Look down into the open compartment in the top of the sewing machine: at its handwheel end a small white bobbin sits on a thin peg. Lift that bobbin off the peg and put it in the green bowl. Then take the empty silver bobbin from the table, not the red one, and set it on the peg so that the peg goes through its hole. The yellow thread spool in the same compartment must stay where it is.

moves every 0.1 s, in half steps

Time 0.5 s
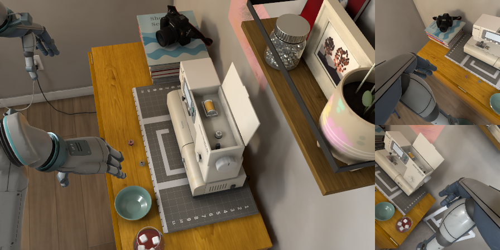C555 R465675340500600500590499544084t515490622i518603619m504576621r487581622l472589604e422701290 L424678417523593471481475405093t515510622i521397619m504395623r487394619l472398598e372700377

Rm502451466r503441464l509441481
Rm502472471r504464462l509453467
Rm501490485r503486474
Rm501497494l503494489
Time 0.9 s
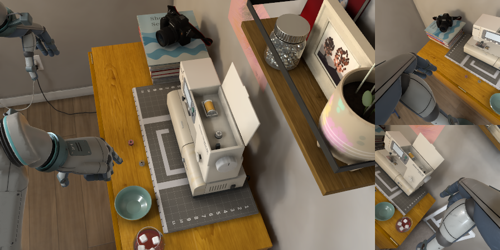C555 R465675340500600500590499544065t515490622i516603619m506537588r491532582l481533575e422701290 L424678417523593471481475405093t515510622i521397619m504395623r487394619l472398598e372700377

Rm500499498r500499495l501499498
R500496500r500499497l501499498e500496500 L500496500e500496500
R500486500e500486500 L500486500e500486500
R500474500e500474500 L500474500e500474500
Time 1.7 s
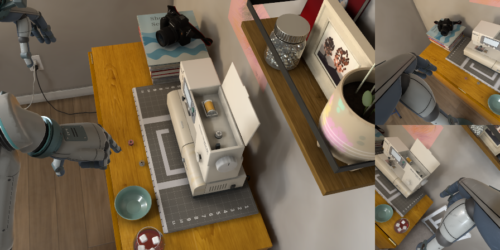C555 R465662340500600500590499544065t515490622i516603619m506536587r492531579l482532571e421691294 L424666417523593471481475405093t515510622i521397619m504395623r487394619l472398598e370690380

R500456500e500456500 L498454501e498456501
R501456497e500456500 L501454497e500456500
R501458497e501456497 L501454497e500456500
R500456500e500456500 L500454500e500456500
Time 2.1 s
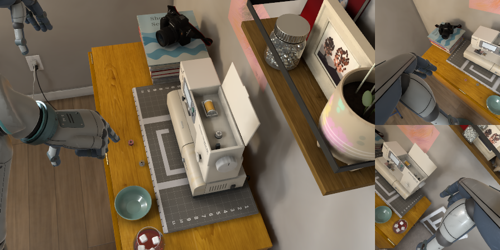C555 R465653340500600500590500544065t515490622i516603619m506536587r492531579l482533570e421681294 L424656417523593472481476405093t515510622i521397619m504395623r487394619l472398598e370680381

R498456501e500456500 L499456503e500456500
R499456503e501456497 L500456500e500456500
R500456500e500456500 L500456500e500456500
R501456497e500456500 L501456497e500456500
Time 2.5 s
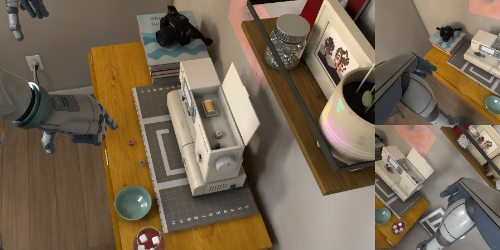C555 R465643340500600500590500544065t515490622i516603619m506536587r492531579l482533570e421672294 L424646417523593471481475405093t515510622i521397619m504395623r487394619l472398598e370670380

R502464499e504460485 L500462500e506460490
R500476500e510466471 L500474500e515470472
R500488500e508480480 L500486500e512484479
L501496497
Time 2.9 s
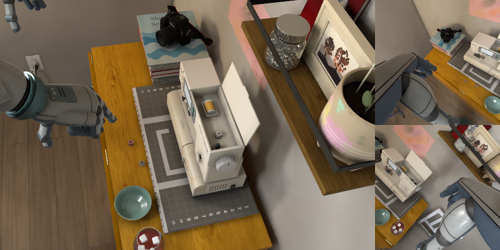C555 R465638340501600500590499544065t515490622i516603619m506536587r492531579l482533570e422664290 L424641417523593471481475405093t515510622i521397619m504395623r487394619l472398598e372663377

hold
hold
L499500503
R500500500t500504500i500497501
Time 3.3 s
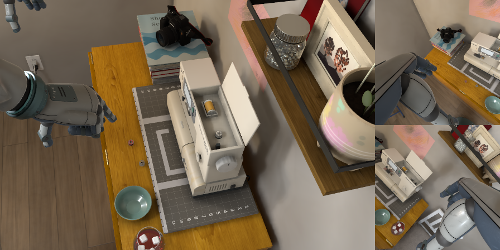C555 R465638341501600500590499544064t515490622i516603619m506536587r492531579l482533570e422665290 L424641417523593471481475405093t515510622i521397619m504395623r487394619l472398598e372664377

R510510506498496496500t500512500i499489503
R521522516496492493500t500512500
R533536531493486490500t500511500i500489502
R541548542492482488500t500512500i500489502
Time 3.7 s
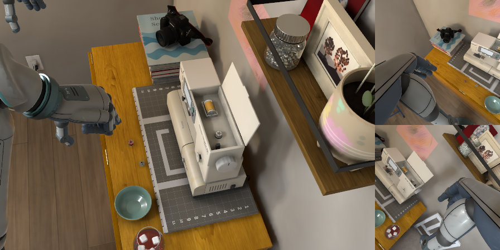C555 R470644345506600497586496551044t515504622i515590622m506536587r492531579l482533570e427667288 L424641417523593471481475405093t515510622i521397619m504395623r487394619l472398598e372664377

R549556550490478485500t500511500i500491501
R553564554488476484500t500508500i500486501e559536493
R556568555487474482500t500506500i500486500e560540500
R558568556489474481500t500504500i500489500e555540502
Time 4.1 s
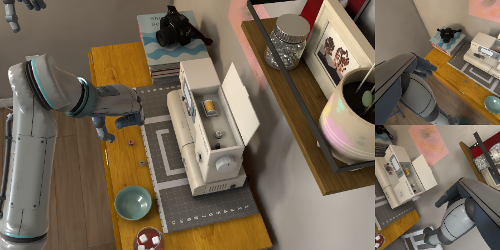C555 R481656355518598490576492564026t515514622i515575623m506536587r492531579l482533570e439674286 L424641417523593471481475405093t515510622i521397619m504395623r487394619l472398598e372664377

R557568557489474481500t500505500e548540508
R557570557489474481500t500506500e546540511
R556568555489476481500t500508500e542540513
R557568557489476481500t501504499i501491499m500500499r500500499e539540516
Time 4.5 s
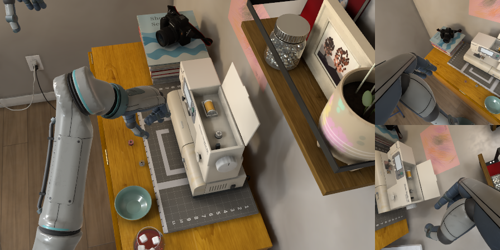C555 R495673369536592486559489580015t515523622i515570623m506536587r492531578l482533570e449682289 L424641417523593471481475405093t515510622i521397619m504395623r487394619l472398598e372664377

R556568555489474481500t500502500i499500500m500501500e536540518
R556570555489474481500t500502500m500501500e534542519
R556570555489474481500i499504500m500500501e530542521
R556568555489474481500e527540524
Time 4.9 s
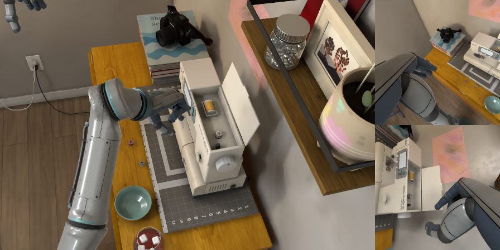C555 R508688381551585486541491591013t515525622i515569623m506537587r492531578l482533570e456691293 L424641417523593471481475405093t515510622i521397619m504395623r487394619l472398598e372664377

R558570554487474482500m500499500e525542528
R557568552487474482500e520540528
R550564549489474481500m500500499e519538524
R544554541489474481500e516536519
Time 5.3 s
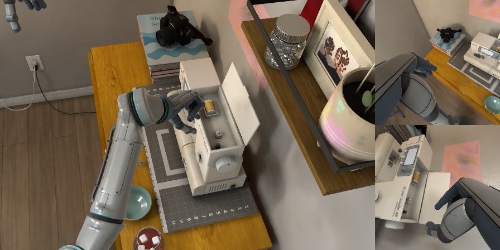C555 R519700391563577488524495597013t515525622i515569623m506536587r492531578l482533570e460700299 L424641417523593471481475405093t515510622i521397619m504395623r487394619l472398598e372664377

R540550536489476483500e512532521
R543550537491482486500e507532528
R547552542496490493500
R551558546
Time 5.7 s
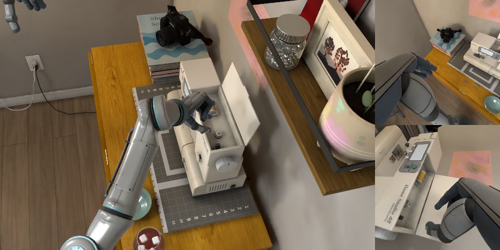C555 R530712401571570492511500599013t515525622i515570623m506537587r492531578l482533570e462706306 L424641417523593471481475405093t515510622i521397619m504395623r487394619l472398598e372664377

R548556543501498502500
R543548537502500504500
R534536528
R524526522501500502500
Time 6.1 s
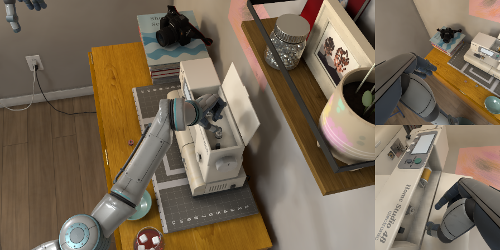C555 R539722408569572493510500599013t515525622i515570623m506537587r492531578l482533570e459711319 L424641417523593471481475405093t515510622i521397619m504395623r487394619l472398598e372664377

R514514511
hold
hold
hold
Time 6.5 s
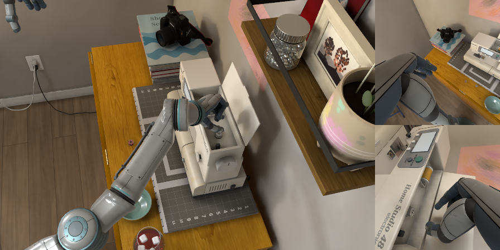C555 R540723409569572493510500599013t515525622i515570623m506537587r492531578l482533570e457712323 L424641417523593471481475405093t515510622i521397619m504395623r487394619l472398598e372664377

hold
R500514500502500504500
R500528500503500510500
R501534497503500514500
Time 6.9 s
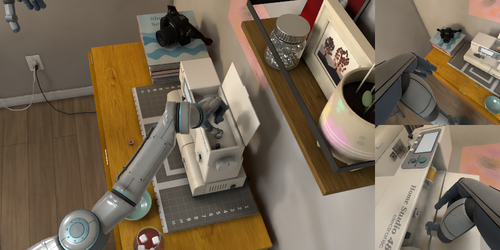C555 R540727409566575494510499599013t515525622i515570623m506537587r492531578l482533570e458713322 L424641417523593471481475405093t515510622i521397619m504395623r487394619l472398598e372664377

R499536498503500514500
R499536498
R499530498500500504500
R500524500e505516497
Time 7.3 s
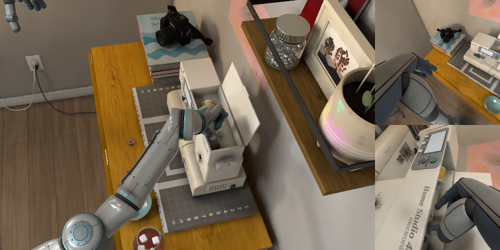C555 R540734409561579494510499599013t515525622i515570623m506537587r492531578l482533570e459716321 L424641417523593471481475405093t515510622i521397619m504395623r487394619l472398598e372664377

R500518500
R500510500
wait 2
R500500500
Rt499505500i500497500
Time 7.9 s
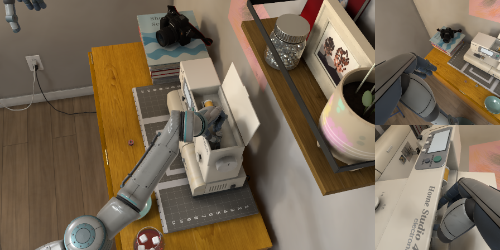C555 R540736409561579494510499599013t515525622i515570623m506537587r492531578l482533570e460717321 L424641417523593471481475405093t515510622i521397619m504395623r487394619l472398598e372664377

hold
Rt500505500i501497500
Rt500505500i500496500
Rt500505500
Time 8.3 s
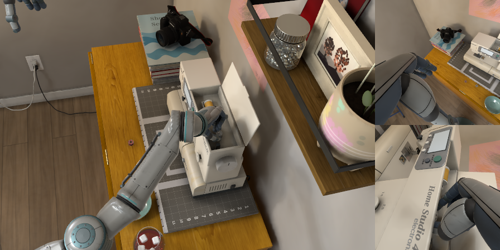C555 R540736409561579494510499599006t515530622i515566623m506537587r492531578l482533570e460717321 L424641417523593471481475405093t515510622i521397619m504395623r487394619l472398598e372664377

Rt500500499i500497500
Rt500499499i500496499
Ri501495499
Rt501502500i500499500
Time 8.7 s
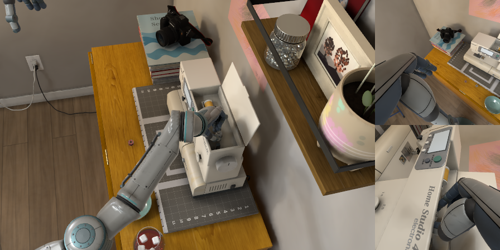C555 R540736409561579494510499599004t515530622i516562622m506537587r492531578l482533570e460717321 L424641417523593471481475405093t515510622i521397619m504395623r487394619l472398598e372664377

Rt501508498i500497500m500499498r500499498l501499499
Rt501510497i500495499m500498496r500499496l501499496
Ri501493499m500498496r500499496l502499496
Rt501508498m500498496r500499496l502499496
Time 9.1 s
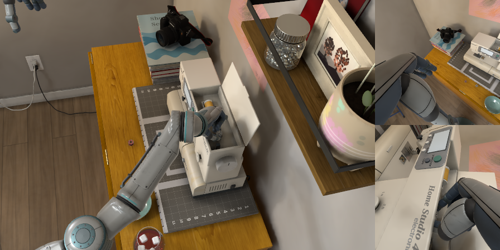C555 R540736409561579494510499599001t515532621i516562622m506535583r492530575l482531567e460717321 L424641417523593471481475405093t515510622i521397619m504395623r487394619l472398598e372664377

Rm500498496r500499496l501499496
Rm501499496r500499496l501499496
R500498500m501499496r500499496l501500497
R500490500m500499496r500499496l501500497
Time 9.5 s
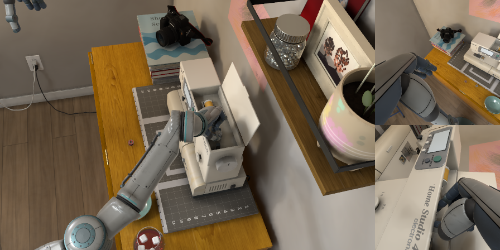C555 R540736409561579494510499599000t515532622i516561622m507533578r492529571l483530562e460717321 L424641417523593471481475405093t515510622i521397619m504395623r487394619l472398598e372664377

R500478500m500499496r500499496
R496468497500500496500
R491462495500500491500m500500497r500500497l500501499
R484456490498500487500
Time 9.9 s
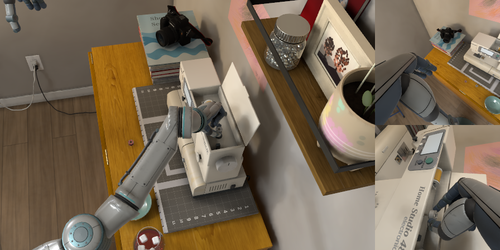C555 R539730409564577495510499599000t515532622i516561622m507532574r492528568l483530559e460715320 L424641417523593471481475405093t515510622i521397619m504395623r487394619l472398598e372664377

R476456483497500484500
R457466476497500486500e520490432
R438480468498502492500r500501498
R423492462
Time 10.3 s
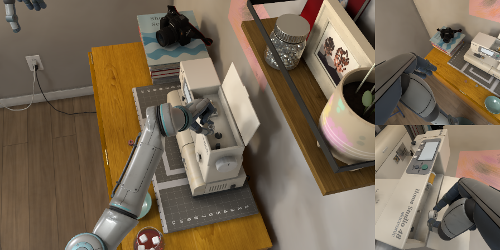C555 R530722404571570493510499599000t515532622i516561622m507532573r492529567l483531559e463711307 L424641417523593471481475405093t515510622i521397619m504395623r487394619l472398598e372664377

R415498457499500498500e511490421
R410502457499500498500e505492428
R407508456e500488436
R407522456497502499500e498492441
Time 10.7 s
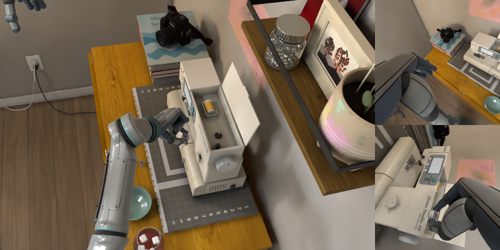C555 R511723394572569493511499599000t515532622i516561622m507532573r492529566l483531558e465709291 L424641417523593471481475405093t515510622i521397619m504395623r487394619l472398598e372664377

R412538456e497498448
R423554462499502507500e499506456
R432570466501502515500e500514464
R444582472500502518500e502522468
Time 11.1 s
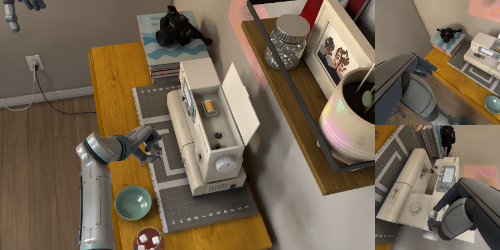C555 R494733386570571493512499599000t515532622i516561622m507532573r492529566l483531558e465710280 L424641417523593471481475405093t515510622i521397619m504395623r487394619l472398598e372664377

R452590474500502518500e504528471
R459594480502500517500e505532478
R467596483502500517500e505536482
R470596484502502517500e505540487
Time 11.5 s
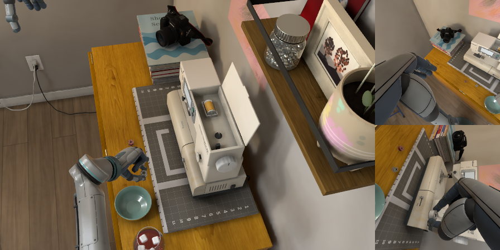C555 R485754381561579493512500599000t515532622i516561622m507532573r492529566l483531558e465717275 L424641417523593471481475405093t515510622i521397619m504395623r487394619l472398598e372664377

R471596485502502517500
R476594487501500515500
R480588490501500511500
R488578493501500506500e503538496
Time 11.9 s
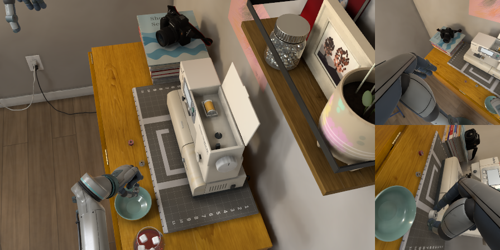C555 R479774379552585493513500599000t515532622i516561622m507532573r492529566l483531558e466725272 L424641417523593471481475405093t515510622i521397619m504395623r487394619l472398598e372664377

R493566495
R495554498
R497540499
R501520502
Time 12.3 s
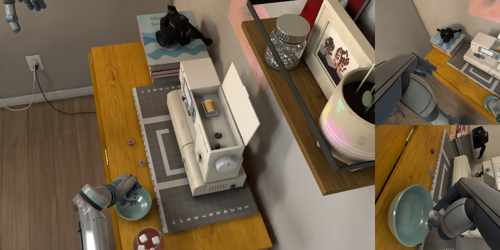C555 R478786378551586493513500599000t515532622i516561622m507532573r492529566l483531558e467730272 L424641417523593471481475405093t515510622i521397619m504395623r487394619l472398598e372664377

hold
R500500500
hold
R499502498
R497514499
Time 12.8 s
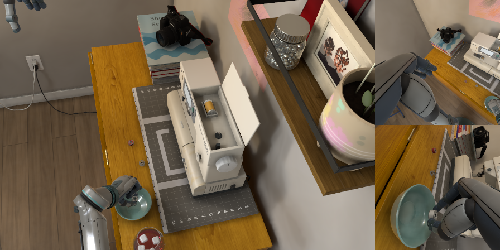C555 R478787378551586493513500599000t515532622i516561622m507532573r492529566l483531558e467731272 L424641417523593471481475405093t515510622i521397619m504395623r487394619l472398598e372664377

R496528497
R496536497
R496538497
R497534499e500522500
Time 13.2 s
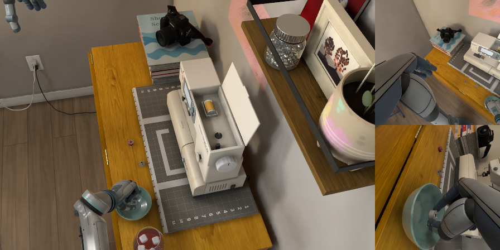C555 R477794377551586493513500599000t515532622i516561622m507532573r492529566l483531558e467734273 L424641417523593471481475405093t515510622i521397619m504395623r487394619l472398598e372664377

R500530500
R500522500
R500516500
R500510500
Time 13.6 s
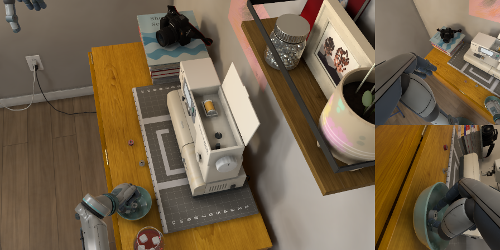C555 R477800377551586493513500599000t515532622i516561622m507532573r492529566l483531558e467737273 L424641417523593471481475405093t515510622i521397619m504395623r487394619l472398598e372664377

hold
hold
hold
Rt501504499i501497500
Rt499500500i500501500r500500501
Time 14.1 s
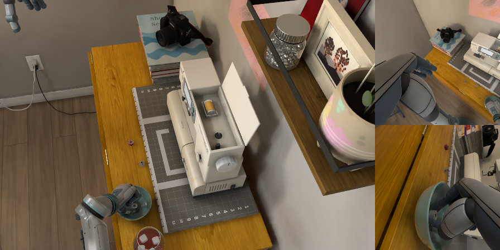C555 R477800377551586493513500599001t515531622i516562622m507532573r492529566l483531558e467737273 L424641417523593471481475405093t515510622i521397619m504395623r487394619l472398598e372664377

Rt500498500i500502500r500500501
Rt500496500i499504501r500500499
Rt501493500i499508501m500501503r500500502l500500502
Rt500495500r499501504l500500506
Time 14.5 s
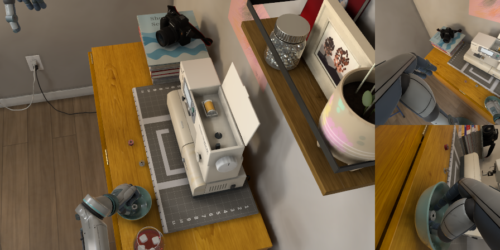C555 R477800377551586493513500599007t515527622i515566623m507533574r492529567l483531559e467737273 L424641417523593471481475405093t515510622i521397619m504395623r487394619l472398598e372664377

Ri499504500m500500507r499501505l499501505
Ri500501500m500500507r499502505l500501507
Rm500501506r500501503l500501506
Rr500501503l500500503
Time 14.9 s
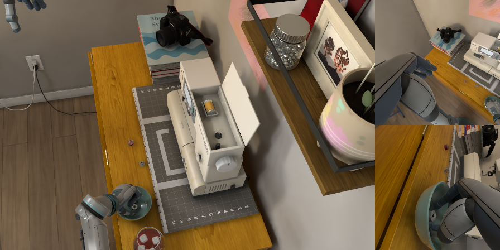C555 R477800377551586493513500599012t515525622i515570623m507533582r492531574l482532567e467737273 L424641417523593471481475405093t515510622i521397619m504395623r487394619l472398598e372664377

R500490500m500501503r500500502l500501502
R500472500m499501503r500500502l500501502
R501452502t500501500
R500438504m500501502r500500501
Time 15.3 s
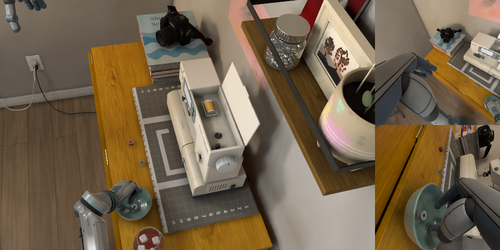C555 R477793378551586493513500599012t515525622i515570623m506535585r492531577l482533569e467734273 L424641417523593471481475405093t515510622i521397619m504395623r487394619l472398598e372664377

R501438524499498498500m500502501l500500501
R503452556500494496500m500501501e509484547
R505472582499490494500m500501501l500500501e511496573
R503490597499488494500e510500584
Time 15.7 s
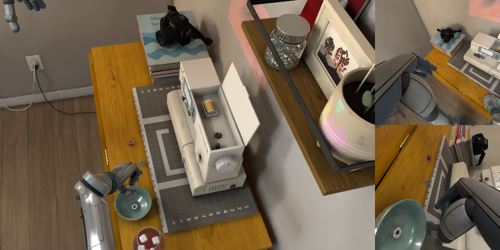C555 R478784391554584496508500600013t515525622i515570623m506536587r492531578l482532570e468730282 L424641417523593471481475405093t515510622i521397619m504395623r487394619l472398598e372664377

R503498601501488493500e504502589
R502500599501488493500e496504589
R502508595501488493500e492510584
R503520583501490493500e489516572
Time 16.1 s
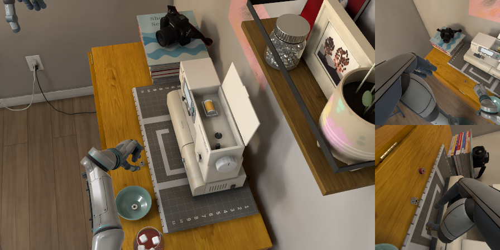C555 R478785412558581500499500600013t515525622i515570623m506536587r492531578l482532570e468731301 L424641417523593471481475405093t515510622i521397619m504395623r487394619l472398598e372664377

R502536564502492495500e487524555
R501550539e491528536
R502552517501498497500e494530519
R502544504
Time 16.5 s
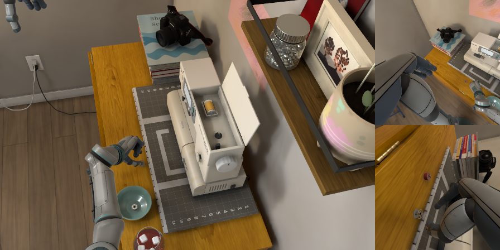C555 R479794420560580502497500600013t515525622i515570623m506536587r492531578l482532570e466736310 L424641417523593471481475405093t515510622i521397619m504395623r487394619l472398598e372664377

R500530500
hold
R499504498
hold
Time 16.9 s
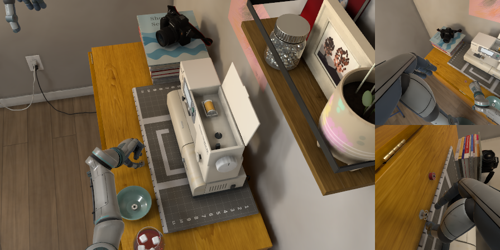C555 R479797419560580502496500600013t515525622i515570623m506536587r492531578l482532570e465738311 L424641417523593471481475405093t515510622i521397619m504395623r487394619l472398598e372664377

hold
R505510502502500499500
R508518503
R505522502501500497500
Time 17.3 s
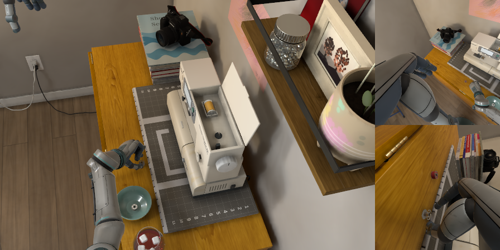C555 R480800420561579503496499600013t515525622i515570623m506536587r492531578l482532570e465739311 L424641417523593471481475405093t515510622i521397619m504395623r487394619l472398598e372664377

R504520503
R501518502
R500514500
R500508500
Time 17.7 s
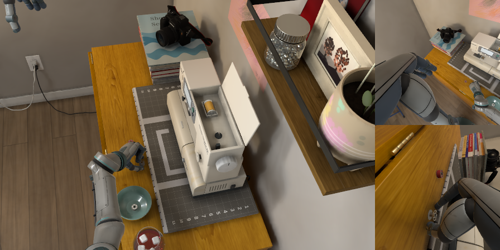C555 R480803420562579503496499600013t514525622i515570623m506536587r492531578l482532570e465741312 L424641417523593471481475405093t515510622i521397619m504395623r487394619l472398598e372664377

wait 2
R500502500t501499500
Rt501505500i500494499
hold
Ri500496500
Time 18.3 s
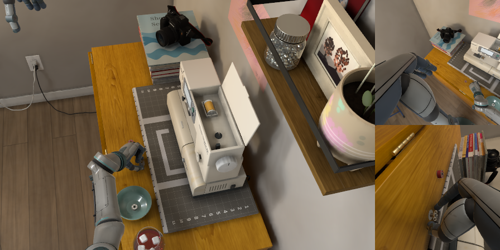C555 R480803420562579503496499600008t513528622i515566622m506536587r492531578l482532570e465741312 L424641417523593471481475405093t515510622i521397619m504395623r487394619l472398598e372664377

Rt502505500i500500501
Rt502505500i500500501
Rt501505500i500497500
Rt502505500i501495499
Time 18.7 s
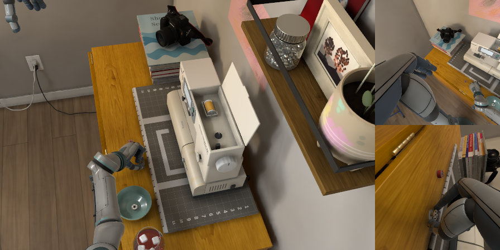C555 R480803420562579503496499600004t513531622i515565623m506536587r492531578l482532570e465741312 L424641417523593471481475405093t515510622i521397619m504395623r487394619l472398598e372664377

Rt502502499i500499500
Rt502506497i500495499m500499498r500499499l501500500
Rt503509497i501493499m500498496r500499496l501499496
Rt502507498m500498496l502499496
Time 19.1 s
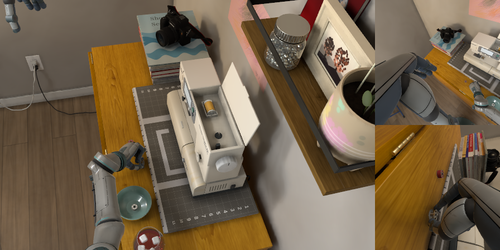C555 R480803420562579503496499600002t514533621i515564622m506535585r492531577l482532569e465741312 L424641417523593471481475405093t515510622i521397619m504395623r487394619l472398598e372664377

Rt502505499i501495499m500498496r500499496l501499496
Rm500498496r500499496l501499496
Ri500496499m500499496r500499496
Rt502504499r500500496l501500499
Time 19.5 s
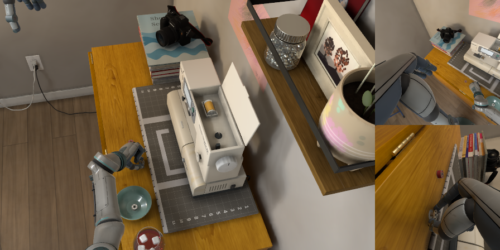C555 R480803420562579503496499600001t514532622i516564622m506533580r492530572l483531563e465741312 L424641417523593471481475405093t515510622i521397619m504395623r487394619l472398598e372664377

R502500499
R502486499
R500468500
R500450500e504480494
